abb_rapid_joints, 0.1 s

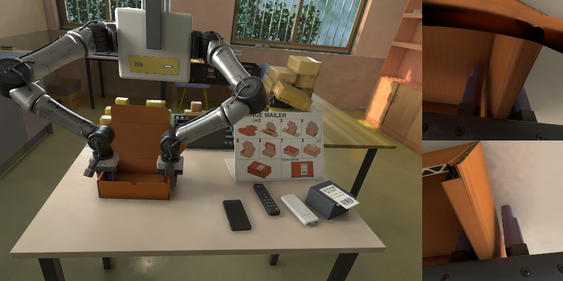R joints 72 33 -119 108 60 -59 -93, 393 -146 829, 0 0 -100, -2 -100 0, 24. L joints 75 24 -122 104 64 -58 -89, 396 93 829, 0 0 -100, 2 100 0, 24. Torso joints 435. Base. Camera 1216 137 1436, -88 11 -45, 7 99 9
T_ROB_R: MoveAbsJ [72.3,33.4,-119.1,107.5,60.5,-59.4,-92.8], vmax, fine, tool0;
T_ROB_R: g_MoveTo 24.0;
T_ROB_L: MoveAbsJ [75.0,23.9,-122.3,104.1,63.6,-58.3,-89.2], vmax, fine, tool0;
T_ROB_L: g_MoveTo 24.2;
Set_torso [435.2];
Set_base [0.0,0.0,0.0];

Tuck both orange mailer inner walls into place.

T_ROB_R: MoveAbsJ [75.4,34.1,-119.7,110.4,62.1,-60.4,-92.0], vmax, fine, tool0;
T_ROB_L: MoveAbsJ [77.4,24.8,-121.7,106.8,65.1,-59.8,-88.9], vmax, fine, tool0;
Set_torso [434.3];
Set_base [0.1,-0.1,0.0];
